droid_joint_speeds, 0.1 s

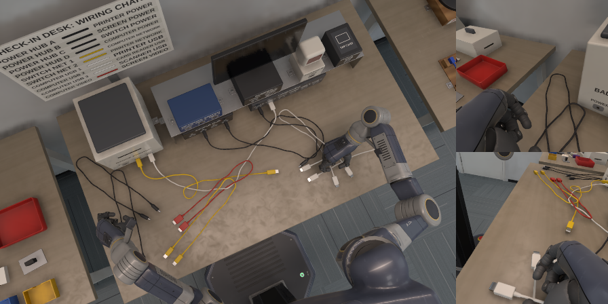R joints 82 56 -85 70 95 -108 -78, 304 -373 790, -46 9 -88, 18 98 0, 15, tips 17 26 106, 18 68 108, 7 44 74, -10 40 66, -21 39 60. L joints 2 6 23 120 2 -80 36, 457 331 873, 38 -29 -88, -61 -79 0, 13, tips 17 -27 107, 17 -67 108, 7 -43 74, -10 -40 66, -22 -39 59. Torso joints 538. Base. Camera 302 36 1996, 17 -8 -98, -42 -91 0

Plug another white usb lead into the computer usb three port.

[0.06, -0.02, -0.02, 0.08, -0.03, 0.02, 0.00, 0.84, 0.000, 0.000, 0.000, 0.000, 0.000, 0.000, 0.000, 0.000, 0.000, 0.000, 0.000, 0.000, 0.000, 0.000, 0.000, 0.00, 0.00, 0.00, 0.00, 0.00, 0.00, 0.00, 0.86, 0.000, 0.000, 0.000, 0.000, 0.000, 0.000, 0.000, 0.000, 0.000, 0.000, 0.000, 0.000, 0.000, 0.000, 0.000, 0.000, 0.000, 0.000, 0.00]
